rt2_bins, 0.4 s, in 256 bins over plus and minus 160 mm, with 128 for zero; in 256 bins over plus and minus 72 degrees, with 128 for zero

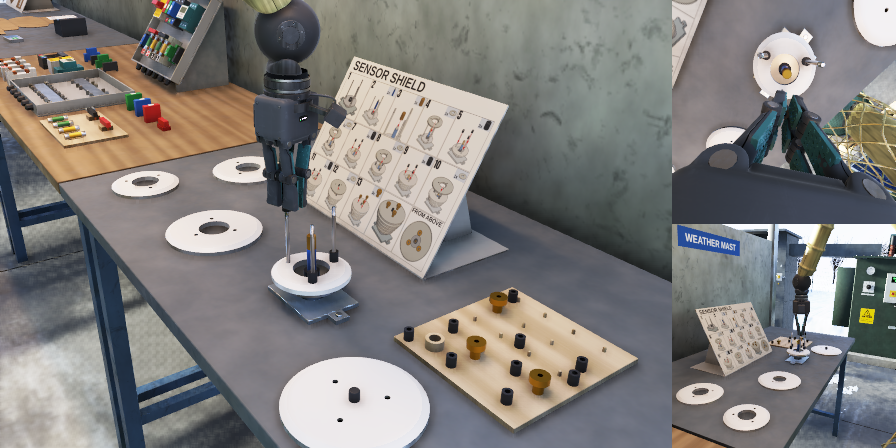R 622 -299 164, -5 1 -100, -99 9 5, 7. Camera -137 -812 555, 78 44 -43, 49 -87 0

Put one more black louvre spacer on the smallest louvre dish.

0 128 128 113 128 127 128 255
